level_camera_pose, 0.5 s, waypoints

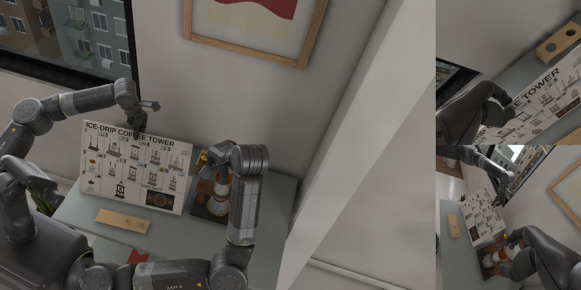R 74 843 609, 0 100 4, -41 -4 91, 40, tips 15 19 125, 24 75 126, 6 75 126, -10 40 66, -22 39 59. L -205 1046 901, -12 91 -40, -27 -42 -87, 0, tips 15 -39 125, 23 -54 125, 8 -53 125, -10 -43 56, -22 -42 51. Base. Camera 2037, 7 76 64, 100 -9 0
R519711402500600504459496591040t500500500i500500500m500500500r500500500l500500500 L449761475488591460473458413000t500500500i500500500m500500500r500500500l500500500 B500500500

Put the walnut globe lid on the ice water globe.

L449762475488591461473459413020t500513499i500487500m500486500r500501502l500501501
